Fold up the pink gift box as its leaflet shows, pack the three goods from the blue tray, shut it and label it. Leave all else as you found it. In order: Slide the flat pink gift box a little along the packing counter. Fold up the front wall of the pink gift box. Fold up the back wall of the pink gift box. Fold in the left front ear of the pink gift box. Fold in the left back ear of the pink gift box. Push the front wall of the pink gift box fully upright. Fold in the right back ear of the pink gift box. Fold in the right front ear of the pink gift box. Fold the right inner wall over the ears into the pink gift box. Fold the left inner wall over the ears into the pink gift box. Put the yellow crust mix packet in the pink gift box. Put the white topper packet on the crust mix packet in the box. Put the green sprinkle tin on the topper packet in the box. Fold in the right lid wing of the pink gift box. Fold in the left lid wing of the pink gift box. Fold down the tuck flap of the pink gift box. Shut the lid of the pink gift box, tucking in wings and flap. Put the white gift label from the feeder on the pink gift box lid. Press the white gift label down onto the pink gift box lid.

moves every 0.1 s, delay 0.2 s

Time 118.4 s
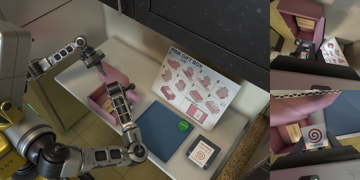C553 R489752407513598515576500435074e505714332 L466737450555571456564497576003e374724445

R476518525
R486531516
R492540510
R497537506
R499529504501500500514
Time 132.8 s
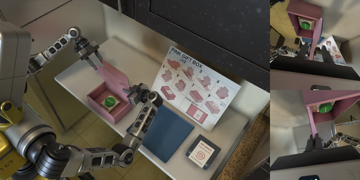C553 R492740428432542559436503424007e493731334 L458727458556570456564497577046e370719449

L506509531493500491500
L508518520492500491500
L509526509492500490500
L506528498493500491500
L499524490495500493500
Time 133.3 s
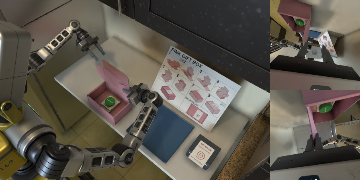C553 R492740428432542559436503424007e493731334 L458729475565554447565497576046e376714451

L492516482497500496500
L484508472
L485504465
L496502463
L508502466
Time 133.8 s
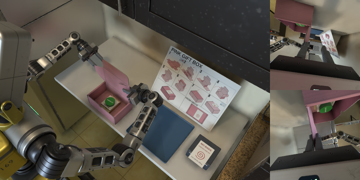C553 R492740428431542559436503423007e493731334 L456739467570542443564496576045e370726445

L517501471
R498501499503501498500 L515501478
R495501495508501493500 L505502485
R493502493512500490500 L496503490e490504497
R491503492513500489500 L493504492
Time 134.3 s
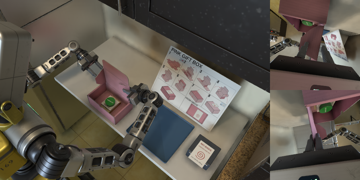C553 R492740427432542560436505424007e493731334 L460740451570542442565496576046e366734439

R492503492513500489500 L493505492
R492504492513499489500 L494505492
R492505492513499489500 L494506492
R493506492513500489500 L494506493
R493506493513500490500 L494507493
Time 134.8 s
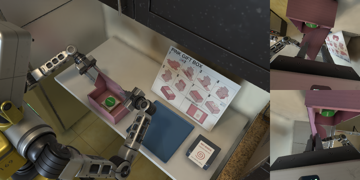C553 R488741423441540570440536429007e489739323 L457742446570542442565496576046e361737437

R493507493513500490500 L495508493
R494506495511500492500 L497507494
R497504498505500496500 L499503497
hold
hold
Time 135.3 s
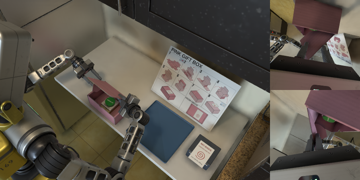C553 R485744419448534579450563440007e482745313 L453746442570542443565496576046e357739434

L498481509513506500500
L496463516527512501497
L500458510532513501500
L506462497531513501497
L514467482532514501500
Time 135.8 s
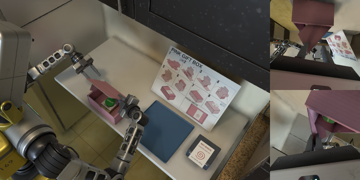C553 R484744419449534579451564441007e482745313 L452738446565554446571482568043e359733440

L522473469532514501497
L527480460532514501500
L528487456531513500497
L526495454525511500500
L520502455517507500497
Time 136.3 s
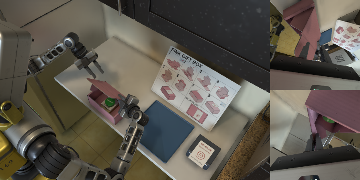C553 R484744419449534579451564441007e482745313 L461721434552581473585454526037e374719449

L506506466508504500500
L492510478502501500497
L486519482
L486527483499500500497
R502500501501502500500 L489533487498501501500
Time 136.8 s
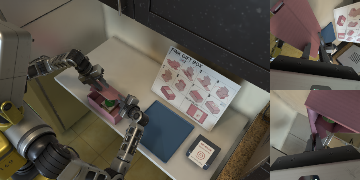C553 R484744418448533578451564440007e482745313 L468722414550587492587450502027e388716445

R502500500503502499500 L494535493498501501497
R501501500504502499500 L498534499
R500501500504502498500 L501532501499500501497
R499502499506502497500 L502529503
R497504497508501495500 L502525503499500501497
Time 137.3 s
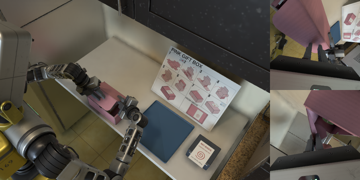C553 R483745418448532579454568443007e480746311 L464736409550586492586450502020e380725442

R496505497509501494500 L501525503
R495506495510499493500 L501522504499499501497
R495507495510499493500 L499519502
R495507495510499493500 L498517501500499501497
R495507496510498493500 L496513499
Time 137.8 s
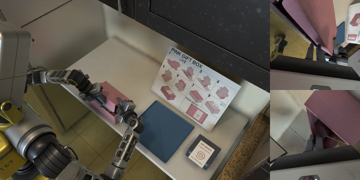C553 R483748416455526585464582456007e474749307 L465749409550586490586450501011e376730440

R496508496510498493500 L494507497500499501497e495501501
R496509496511499493500 L491496494
R496509496510499492500 L489486493
R498506498506499496500 L492479497
R500503499502500499500 L498476505
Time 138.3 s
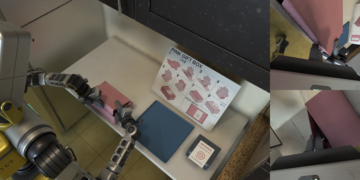C553 R481752415457515589478594473007e467752304 L462753407549586491587451502000e374731440

L503479510
L506485512
L510494515
L513503517
L511512514
